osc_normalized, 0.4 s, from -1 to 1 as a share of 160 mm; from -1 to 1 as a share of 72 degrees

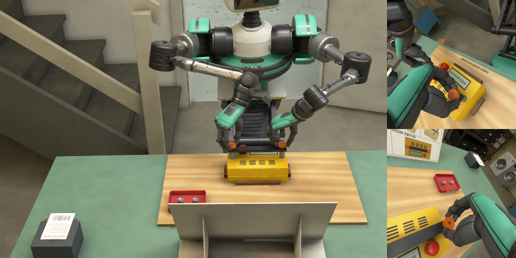R 535 -83 132, 1 2 -100, 66 -75 -1, 18, tips 16 30 124, 24 63 125, 7 63 124, -10 43 56, -22 42 51. L 536 87 134, 1 0 -100, 38 93 1, 18, tips 15 -31 124, 24 -62 124, 6 -65 125, -10 -43 56, -22 -42 51. Base. Camera 2077 -64 1151, -85 -8 -53, -6 100 -6

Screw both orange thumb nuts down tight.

[-0.006, 0.006, 0.003, 0.001, 0.001, -0.241, 0.93, 0.000, 0.000, 0.000, 0.000, 0.000, 0.000, 0.000, 0.000, 0.000, 0.000, 0.000, 0.000, 0.000, 0.000, 0.000, -0.009, -0.006, 0.003, -0.010, 0.002, -0.241, 0.93, 0.000, 0.000, 0.000, 0.000, 0.000, 0.000, 0.000, 0.000, 0.000, 0.000, 0.000, 0.000, 0.000, 0.000, 0.000, 0.000, 0.000, 0.000]
